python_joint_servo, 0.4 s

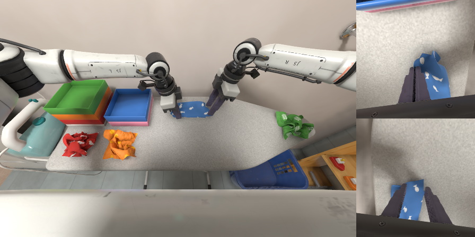R joints 90 40 -96 92 -83 75 -39, 497 -148 917, 0 20 -98, -100 0 0, 44. L joints 91 21 -102 92 -87 64 -20, 471 -1 896, 4 -24 -97, 100 1 4, 2. Torso joints 383. Base. Head 0 55. Camera 142 0 1341, 58 0 -82, 0 -100 0
right.servo_j([1.566, 0.693, -1.678, 1.609, -1.450, 1.305, -0.678])
right.gripper.move(0.044)
left.servo_j([1.586, 0.361, -1.780, 1.602, -1.517, 1.124, -0.346])
left.gripper.move(0.002)
torso.move(0.383)
base.move(0.000, 0.000, 0.000)
head.move(0.001, 0.959)

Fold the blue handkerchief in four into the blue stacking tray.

right.servo_j([1.554, 0.629, -1.678, 1.534, -1.446, 1.334, -0.828])
right.gripper.move(0.038)
left.servo_j([1.582, 0.359, -1.783, 1.597, -1.520, 1.122, -0.348])
left.gripper.move(0.000)
head.move(-0.001, 0.958)
